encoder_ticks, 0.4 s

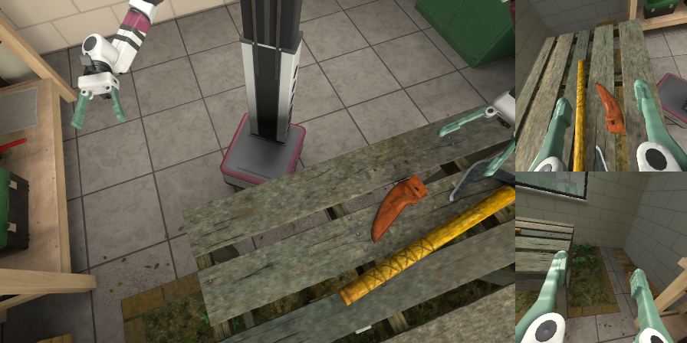R joints -13 23 84 -57 34 -103, 444 -275 224, 87 46 -16, 46 -89 -7, 100. L joints -31 71 53 -27 70 -118, 269 559 264, 63 -47 -62, -61 -79 -2, 100. Torso joints 883. Camera 662 259 768, -37 -17 -91, -35 94 -4
1906,2315,3007,1404,2435,875,100,1701,2852,2655,1740,2844,706,100,883

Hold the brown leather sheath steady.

1905,2315,3007,1404,2435,874,100,1703,2843,2641,1756,2841,723,100,883
